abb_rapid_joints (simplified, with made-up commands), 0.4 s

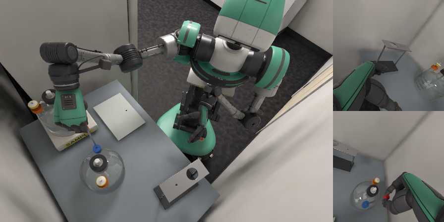R joints 99 41 -28 51 63 -102 -28, 620 -405 360, 0 -1 -100, 88 48 0, 3, tips 15 33 124, 16 56 125, 6 45 63, -10 43 56, -22 42 51. L joints 31 11 -65 134 -28 -93 124, 410 -92 151, 53 -70 -48, -76 -64 9, 96, tips 15 12 123, 21 -106 124, 4 -106 125, -13 -107 122, -28 -104 102. Torso joints 208. Base. Camera 810 -165 893, -53 -3 -85, -27 95 13
T_ROB_R: MoveAbsJ [99.5,41.0,-28.5,51.3,63.1,-101.7,-28.2], v10, fine, tool0;
T_ROB_R: g_MoveTo 2.6;
T_ROB_R: Set_thumb [14.9,32.8,124.1];
T_ROB_R: Set_index [16.0,55.9,125.4];
T_ROB_R: Set_middle [6.2,44.9,62.7];
T_ROB_R: Set_ring [-10.1,42.8,55.8];
T_ROB_R: Set_little [-21.8,41.6,51.1];
T_ROB_L: MoveAbsJ [30.6,10.9,-64.7,133.6,-28.3,-93.4,123.9], v10, fine, tool0;
T_ROB_L: g_MoveTo 96.0;
T_ROB_L: Set_thumb [15.0,12.0,123.1];
T_ROB_L: Set_index [21.1,-105.7,124.2];
T_ROB_L: Set_middle [4.0,-106.2,125.3];
T_ROB_L: Set_ring [-12.5,-106.9,121.5];
T_ROB_L: Set_little [-28.2,-104.4,102.2];
Set_torso [208.1];
Set_base [0.0,0.0,0.0];

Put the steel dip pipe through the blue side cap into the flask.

T_ROB_R: MoveAbsJ [96.0,42.0,-27.6,53.7,63.8,-100.4,-27.9], v50, fine, tool0;
T_ROB_R: g_MoveTo 0.0;
T_ROB_R: Set_thumb [16.8,49.4,118.8];
T_ROB_R: Set_index [18.7,40.0,118.9];
T_ROB_R: Set_middle [6.1,44.8,62.5];
T_ROB_R: Set_ring [-10.3,42.3,55.9];
T_ROB_R: Set_little [-21.4,41.5,51.0];
Set_base [0.1,0.1,0.0];
